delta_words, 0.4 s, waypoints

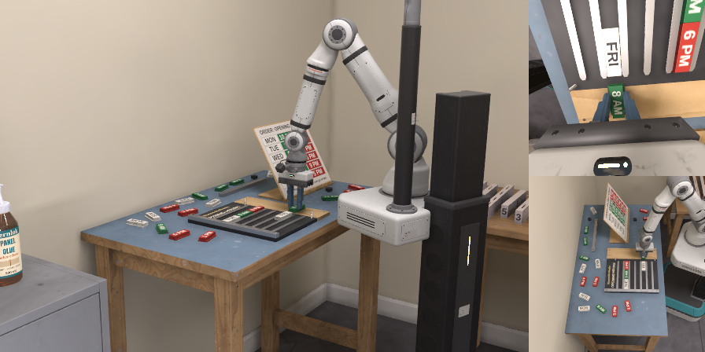R 107 629 2177, 0 100 0, -83 0 55, 23. Base. Camera 669, 0 24 97, 100 0 0

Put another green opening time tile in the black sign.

R left 4 down 9 near 6 close 23 B500500500
